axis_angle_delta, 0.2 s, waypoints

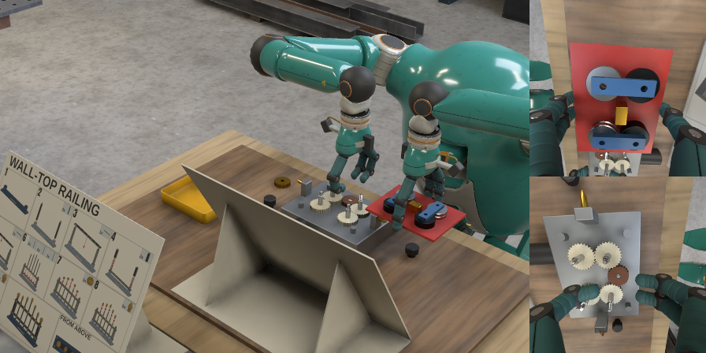R 430 -3 103, 0 0 -100, -99 -14 0, 43, tips 0 -31 129, 12 29 131, -12 30 131. L 434 178 138, 0 1 -100, 99 15 1, 111, tips 0 65 147, 12 -63 147, -12 -64 147. Base. Camera 1591 1067 1082, -56 -65 -52, -76 65 1

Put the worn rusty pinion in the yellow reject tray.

right position: -0.1 0.2 -2.4; rotation: 0.92 -0.26 0.30 0.3; gripper: 4.3; thumb: 0.0 0.0 0.0; index: 0.0 0.0 0.0; middle: 0.0 0.1 0.0
left position: 0.0 0.0 0.2; rotation: -0.12 -0.99 -0.12 0.1; gripper: 9.6; thumb: 0.0 -2.4 0.2; index: 0.0 2.0 0.2; middle: 0.0 1.8 0.2
base: 0.0 0.0 0.0
